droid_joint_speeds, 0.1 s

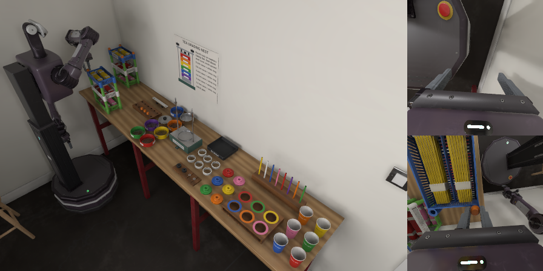R joints 129 -3 -105 98 -67 35 115, 371 100 1079, 1 0 -100, -98 19 -1, 22. L joints 8 21 -119 32 3 -9 117, 74 294 393, 0 0 -100, 0 100 0, 110. Torso joints 744. Base. Camera -569 -1814 2101, 58 48 -66, 63 -78 0

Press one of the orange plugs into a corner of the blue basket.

[-0.01, 0.00, 0.00, -0.01, 0.00, 0.01, 0.00, 0.68, 0.00, -0.01, 0.00, -0.01, 0.00, 0.01, 0.00, 0.00, 0.001, 0.000, 0.000, 0.00]
